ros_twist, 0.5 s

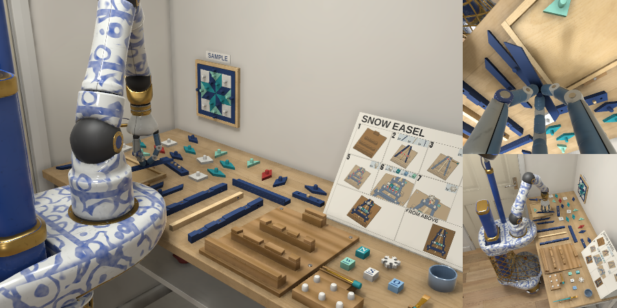R 359 241 85, 1 0 -100, 91 41 0, 8, tips 0 -11 146, 10 5 146, -12 6 146. Base. Camera -516 -963 696, 67 64 -37, 69 -72 0

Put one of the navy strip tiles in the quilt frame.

twist: {linear: {x: -0.039, y: 0.040, z: -0.076}, angular: {x: -0.01, y: -0.01, z: 0.21}}
gripper: {position: 0.000}
thumb: {thumb_x: 0.000, thumb_y: 0.000, thumb_z: 0.000}
index: {index_x: 0.000, index_y: 0.000, index_z: 0.000}
middle: {middle_x: 0.000, middle_y: 0.000, middle_z: 0.000}
cmd_vel: {linear: {x: 0.000, y: 0.000}, angular: {z: 0.000}}
